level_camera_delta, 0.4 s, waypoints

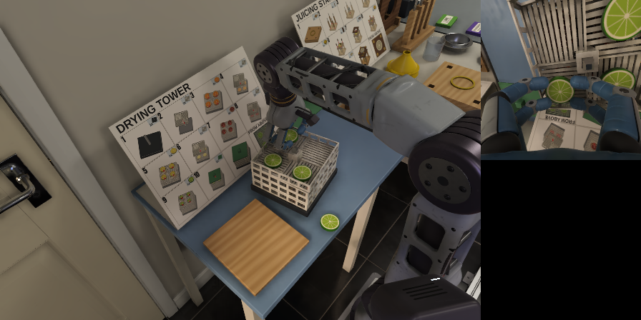R 68 623 649, 11 98 16, -67 19 -72, 29, tips 18 -24 130, 18 21 130, -18 21 130, -18 -23 131. Camera 1538, -7 73 68, 100 9 0

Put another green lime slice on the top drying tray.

R499505500500500500501t500499500
